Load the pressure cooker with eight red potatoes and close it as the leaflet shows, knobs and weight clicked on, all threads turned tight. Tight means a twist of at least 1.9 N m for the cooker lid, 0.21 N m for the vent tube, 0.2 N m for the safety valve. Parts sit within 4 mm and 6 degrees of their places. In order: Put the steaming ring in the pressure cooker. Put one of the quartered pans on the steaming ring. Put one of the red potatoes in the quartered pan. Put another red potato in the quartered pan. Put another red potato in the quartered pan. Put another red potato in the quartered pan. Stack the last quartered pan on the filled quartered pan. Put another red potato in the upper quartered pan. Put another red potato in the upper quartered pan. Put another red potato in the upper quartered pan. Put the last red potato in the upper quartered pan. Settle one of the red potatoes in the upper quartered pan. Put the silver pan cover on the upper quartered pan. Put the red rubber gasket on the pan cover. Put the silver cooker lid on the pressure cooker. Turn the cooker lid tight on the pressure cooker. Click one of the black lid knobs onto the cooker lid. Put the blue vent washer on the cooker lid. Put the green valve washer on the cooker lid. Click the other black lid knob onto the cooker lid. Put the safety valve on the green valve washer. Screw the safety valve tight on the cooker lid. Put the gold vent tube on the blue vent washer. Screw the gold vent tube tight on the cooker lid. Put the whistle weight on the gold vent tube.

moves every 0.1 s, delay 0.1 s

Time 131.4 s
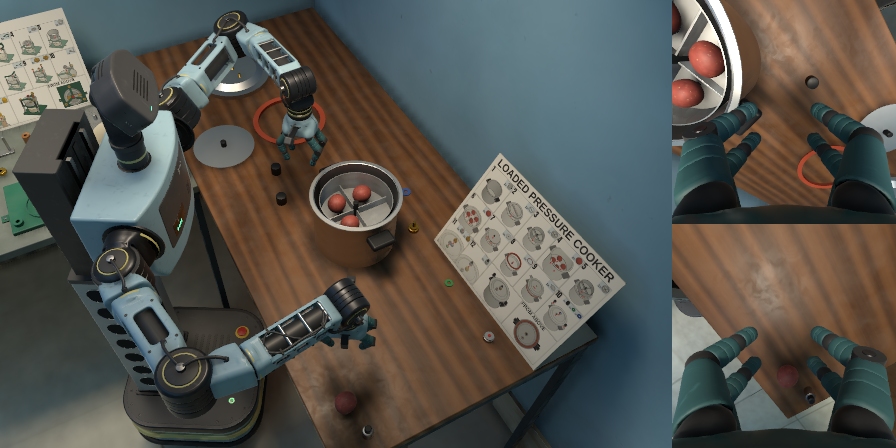C551 R510790398503598521599499490053t519466631i519535631m481534631r481466631e443734351 L483772521500600499405500531053t519534631i519466631m481466631r481535631e439726584

R496534440499496501500
R497531458
R498522477499498500500
hold
hold
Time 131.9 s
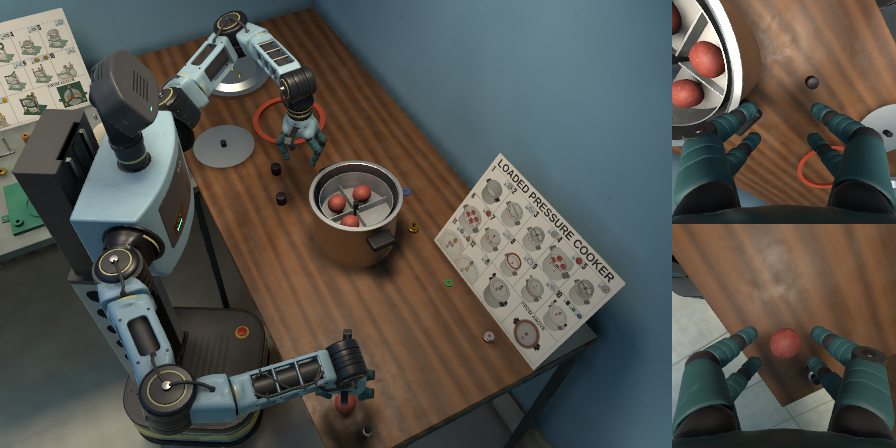C551 R509803377501598521600500495053t519466631i519535631m481534631r481466631e435740346 L483772521500600499405500531053t519534631i519466631m481466631r481535631e439726584

hold
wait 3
R499499501
R499499502
hold
hold
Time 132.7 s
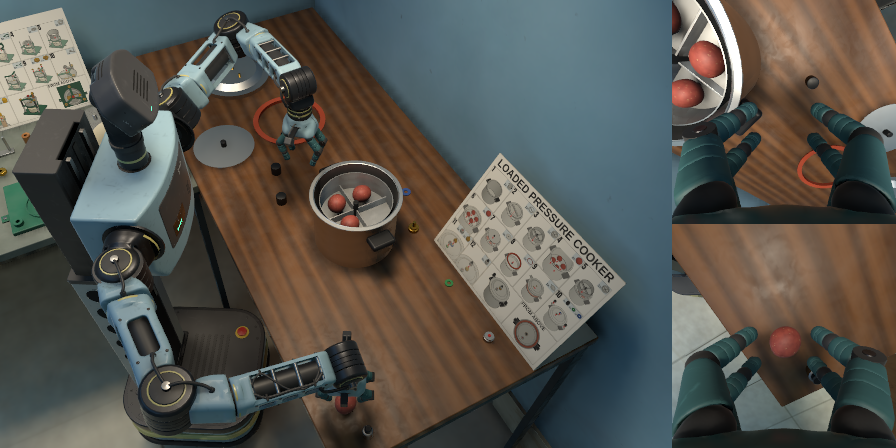C551 R509803377501598520600500495053t519466631i519535631m481534631r481466631e435740345 L483772521500600499405500531053t519534631i519466631m481466631r481535631e439726584

hold
R499500500t500498500i500502500m500502500r500497500
R500503501
R500514503t500498500m500502500r500498500e505500502
R501526506
R501531507
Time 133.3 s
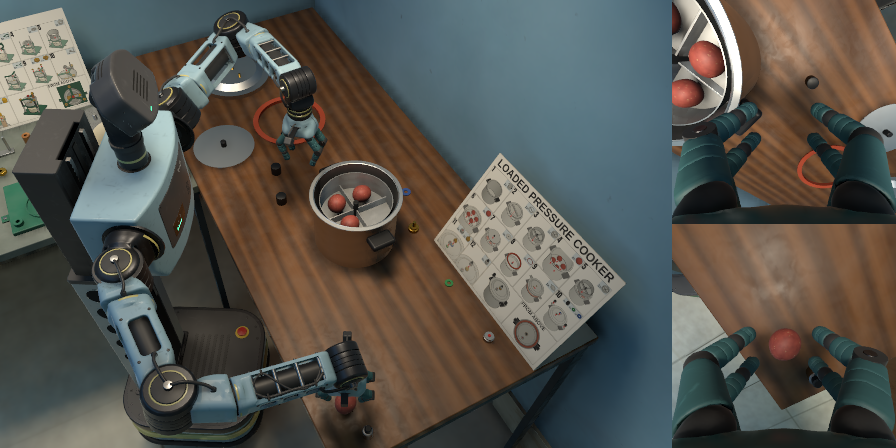C551 R509806378501598520600500495056t519464631i519536631m481536631r481464631e435740346 L483772521500600499405500531053t519534631i519466631m481466631r481535631e439726584

R501527507
R499518504
hold
hold
hold
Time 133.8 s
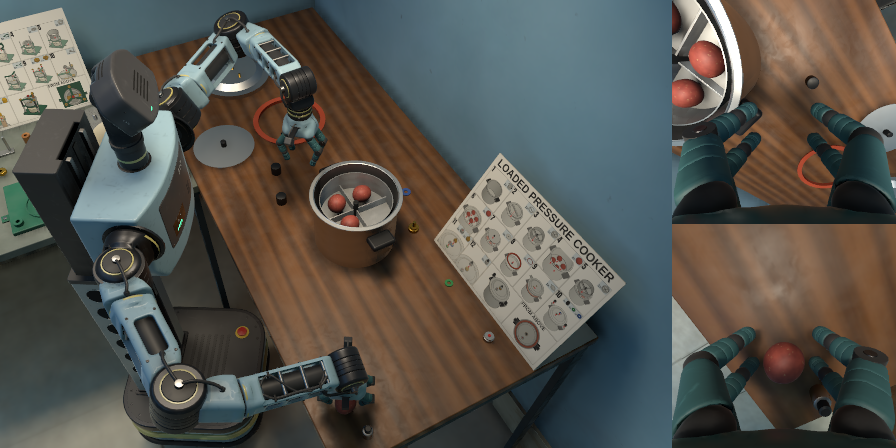C551 R510815380501598520600500495056t519464631i519536631m481536631r481464631e438742347 L483772521500600499405500531053t519534631i519466631m481466631r481535631e439726584

hold
Rt500509500i500492500m500492500r500508500
Rt500511502i500494502m500491500r500510500
Rt500510502m500491500r500510500
Rt500511501i500495502m500493500r500507500
Rt500513500i500494501m500491500r500510499
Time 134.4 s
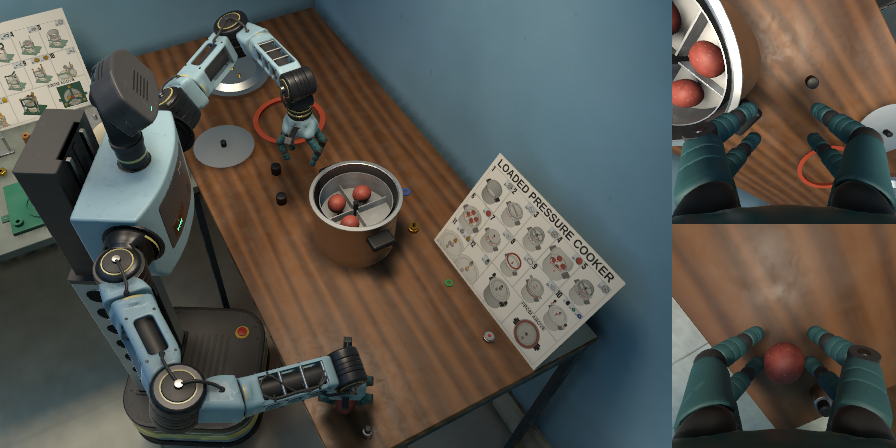C551 R510815380501598520600500495042t519473633i519531632m481530631r481470631e437742347 L483772521500600499405500531053t519534631i519466631m481466631r481535631e439726584

Rt500514499i500492501
Rt500512498i500492500
Ri500491500
Ri500491499
Ri500491499
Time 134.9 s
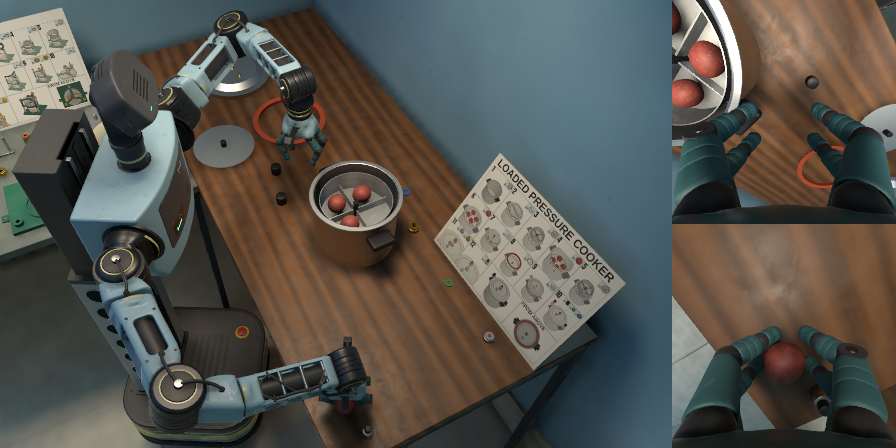C551 R510814380501598520600500495014t519491631i519521633m481530632r481472632e437742347 L483772521500600499405500531053t519534631i519466631m481466631r481535631e439726584

hold
hold
R499495500
R499491500
R500483500
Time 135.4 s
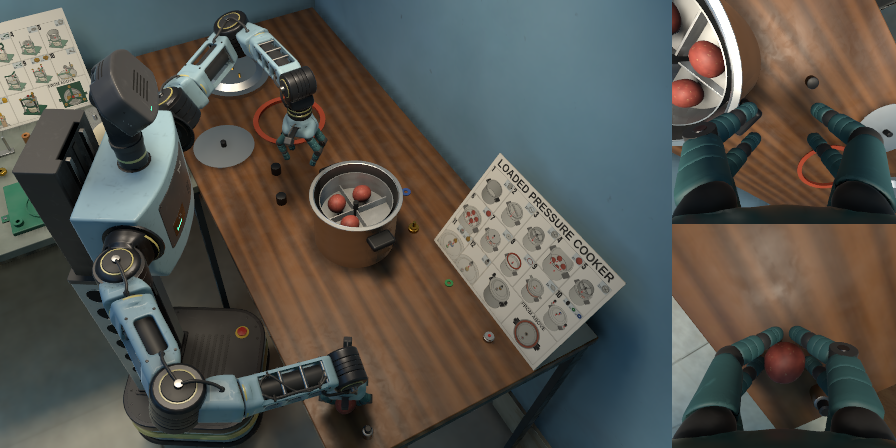C551 R510814380501598520600500495005t519492631i519513632m481530632r481472632e437742347 L483772521500600499405500531053t519534631i519466631m481466631r481535631e439726584

R499478501
R499476501
R499477501
R499484500
hold
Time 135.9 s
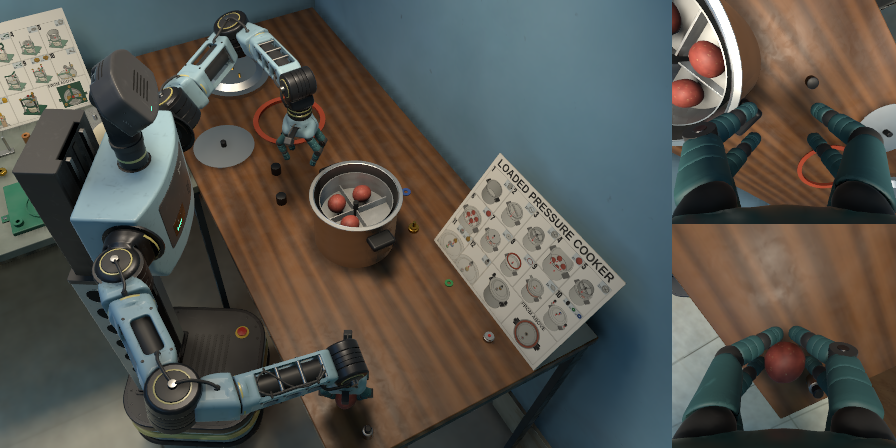C551 R510806380501598520600499495004t519492631i519513632m481530633r481472632e436740346 L483772521500600499405500531053t519534631i519466631m481466631r481535631e439726584

hold
hold
hold
B501500504
B503500515
B505500532
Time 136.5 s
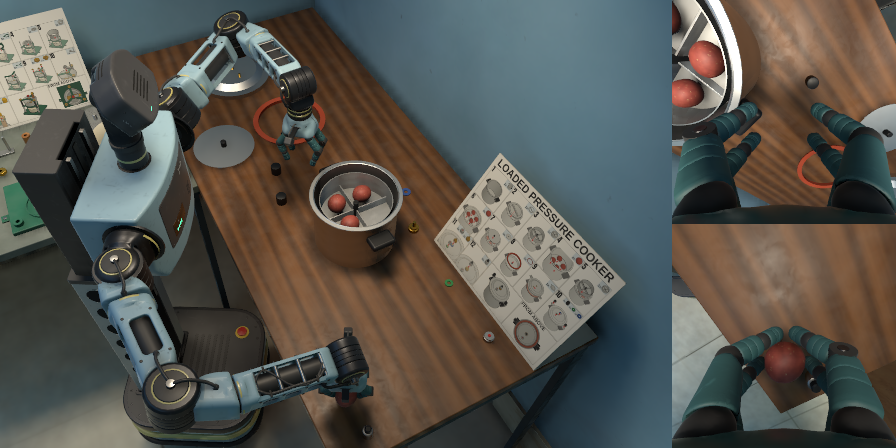C551 R510805380501598520600500496004t519492631i519513632m481530633r481472632e437740346 L483772521500600499405500531053t519534631i519466631m481466631r481535631e439726584

B508501548
B510501561
B512501569
B512501573
B512501571
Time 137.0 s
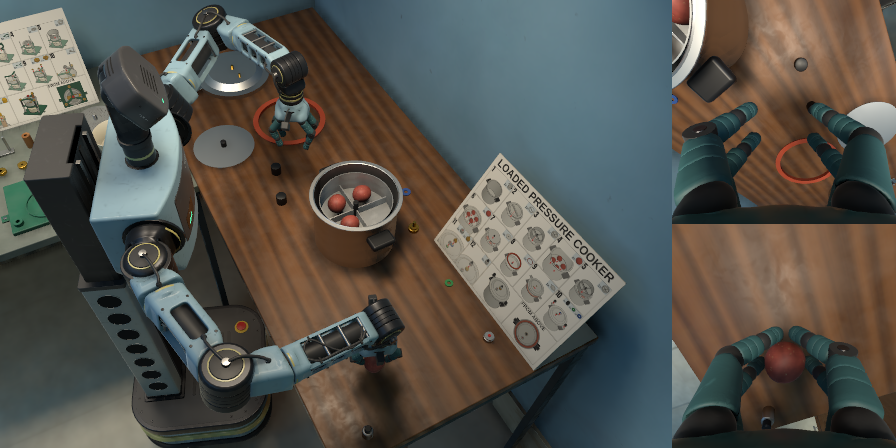C551 R527805403498598520599500513004t519492631i519513632m481530633r481472632e461740357 L476772537500600499401500514053t519534631i519466631m481466631r481535631e422726591

B510501565
B509501554
B507500539
B504500522
L499499498501500500500
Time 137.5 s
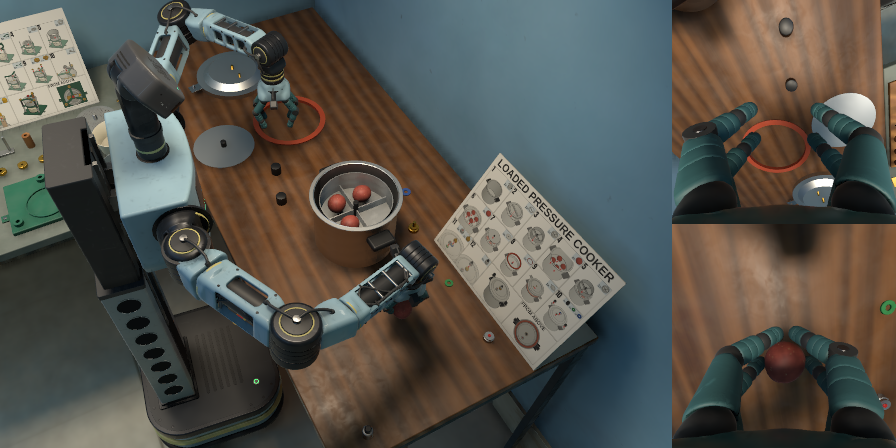C551 R542804434493598519594500533004t519492631i519513632m481530633r481472632e487740375 L464772555500600499400500492053t519534631i519466631m481466631r481535631e400726596

hold
hold
hold
hold
hold
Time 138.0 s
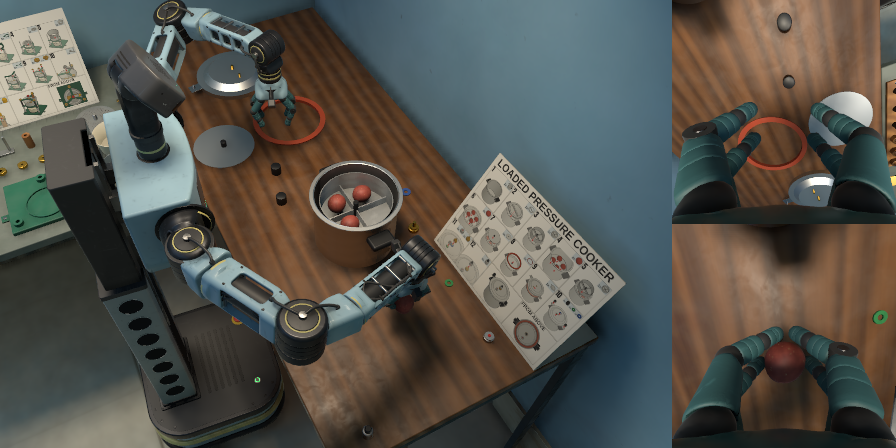C551 R543804436493598519594500535004t519492631i519513632m481530633r481472632e489740377 L463772555500600500400500491053t519534631i519466631m481466631r481535631e399726596

L499500500
hold
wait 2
R497486505500498500500
R496473510500495500500
R494458515499493499500
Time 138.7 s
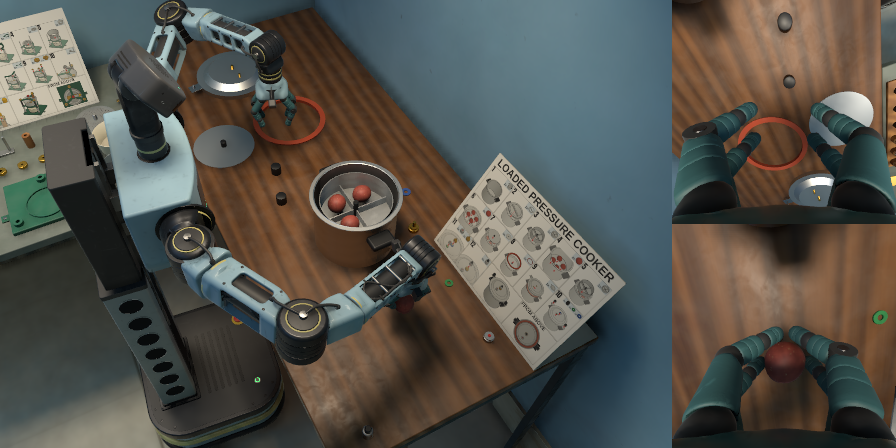C551 R543804436493598519594500535004t519492631i519513632m481530633r481472632e489740377 L463772556500600500400500491053t519534631i519466631m481466631r481535631e399726596

R493452518499491499500
R491449521499490500500
R490448525499488500500
R489448531499486500500e511481521
R487448538499483500500e515479530
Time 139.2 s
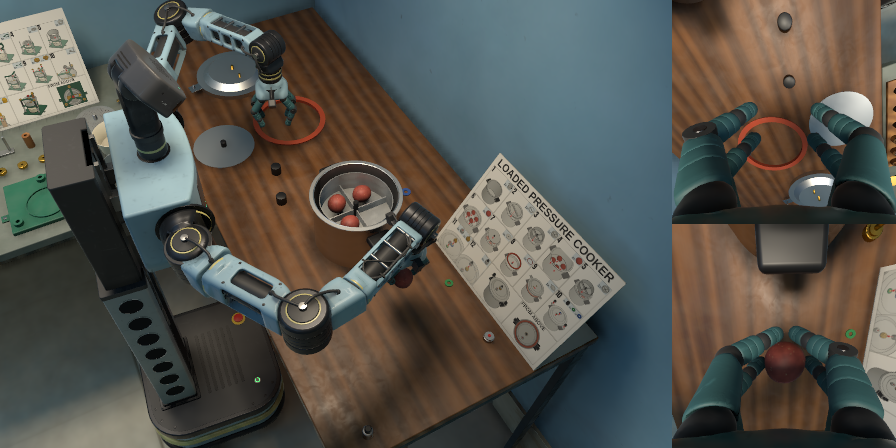C551 R540785444492598517589499546004t519492631i519512632m481530633r481472632e491735380 L463772556500600500400500491053t519534631i519466631m481466631r481535631e399726596

R483453549499477500500e517477539
R479460559499472500500
R476471567500468500500
R475481571500467501500
R476490569501467501500
